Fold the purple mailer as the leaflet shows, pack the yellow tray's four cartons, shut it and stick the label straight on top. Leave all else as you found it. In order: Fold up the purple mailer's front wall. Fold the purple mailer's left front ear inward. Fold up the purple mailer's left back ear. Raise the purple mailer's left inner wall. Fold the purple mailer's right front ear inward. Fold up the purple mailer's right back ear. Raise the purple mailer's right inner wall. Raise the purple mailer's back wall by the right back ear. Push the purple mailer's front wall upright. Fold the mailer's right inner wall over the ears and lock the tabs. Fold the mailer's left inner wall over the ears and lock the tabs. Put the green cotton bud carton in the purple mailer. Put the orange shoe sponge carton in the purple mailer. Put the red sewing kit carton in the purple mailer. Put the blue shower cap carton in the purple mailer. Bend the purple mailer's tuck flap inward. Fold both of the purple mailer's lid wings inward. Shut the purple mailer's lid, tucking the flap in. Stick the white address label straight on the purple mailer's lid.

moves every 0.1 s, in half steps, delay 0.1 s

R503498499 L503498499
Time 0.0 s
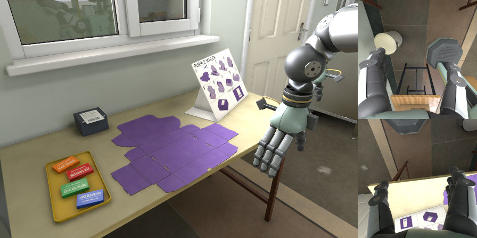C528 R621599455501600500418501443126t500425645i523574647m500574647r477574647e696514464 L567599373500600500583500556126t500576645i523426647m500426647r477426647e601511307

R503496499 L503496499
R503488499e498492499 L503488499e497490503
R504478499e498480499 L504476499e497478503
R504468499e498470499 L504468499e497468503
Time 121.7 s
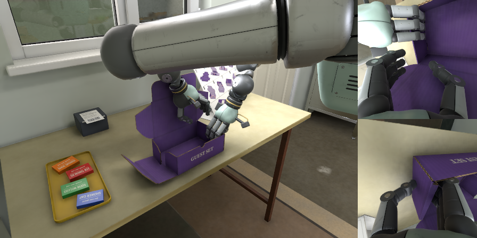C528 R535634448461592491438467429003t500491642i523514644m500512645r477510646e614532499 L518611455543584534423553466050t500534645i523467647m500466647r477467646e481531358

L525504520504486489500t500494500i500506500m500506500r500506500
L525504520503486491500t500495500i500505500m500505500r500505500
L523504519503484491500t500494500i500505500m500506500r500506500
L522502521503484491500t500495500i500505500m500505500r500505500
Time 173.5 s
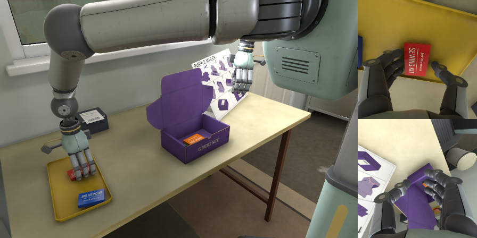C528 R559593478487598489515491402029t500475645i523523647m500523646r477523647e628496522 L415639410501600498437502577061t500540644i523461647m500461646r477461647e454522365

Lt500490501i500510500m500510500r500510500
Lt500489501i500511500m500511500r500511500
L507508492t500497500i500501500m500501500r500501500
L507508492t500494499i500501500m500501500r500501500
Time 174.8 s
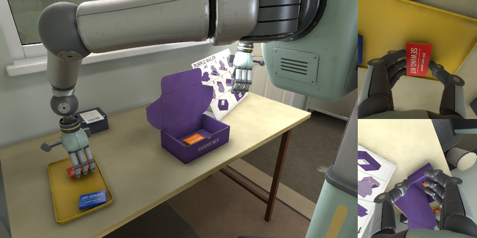C528 R559593478487598488515490402029t500475645i523523647m500523646r477523647e628496522 L416636410501600499436502576045t500533645i523469646m500469646r477470646e453521363

L563452508502474501500
L579468512500468500500
L584476514500466500500
L586478514500464500500e498492493
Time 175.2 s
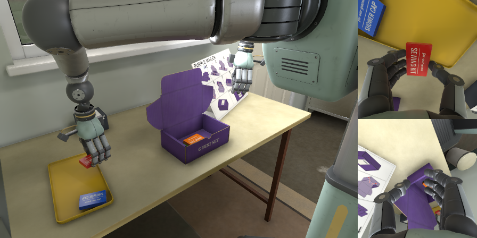C528 R559593478487598489515491402029t500475645i523523647m500523646r477523647e628496522 L431627412500600500421499562045t500533645i523469646m500469646r477470646e453517353

L586478514500464500500
L586476514500464500500
L586476514500464500500
L586478514500464500500
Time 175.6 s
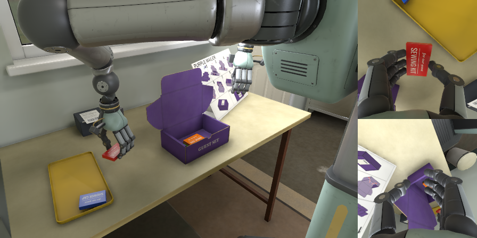C528 R559593478487598489515491402029t500475645i523523647m500523646r477523647e629497522 L449622416499600500407499538045t500533645i523469646m500469646r477470646e454515351

L586478516501464498500
L586478516501464498500
L584480520500464500500
L584480522500464500500e499498551
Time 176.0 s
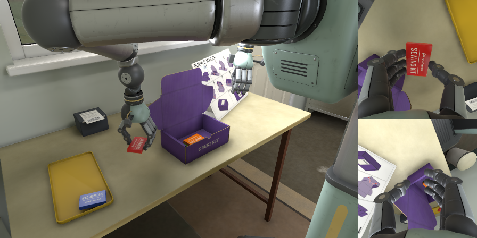C528 R559593478487598488515491402029t500475645i523523647m500523646r477523647e629497522 L468617420500600500401499512045t500533645i523469646m500469646r477470646e453516354

L581482528500462500500e500492564
Re499498502 L580484538500462500500e502482577
L576488543500464500500e505482585
Re498502499 L575490546500464500500e513478592
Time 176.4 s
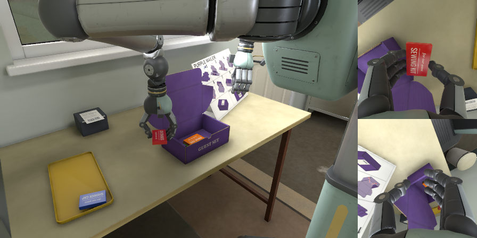C528 R559593478487598488515490402029t500475645i523523647m500523646r477523647e628496522 L486614427499600500401499484045t500533645i523469646m500469646r477470646e453514367

L571496549501462498500e520484592
L568500553500462500500
L569504557500464500500
Re498502499 L564506557503466499500e535496590
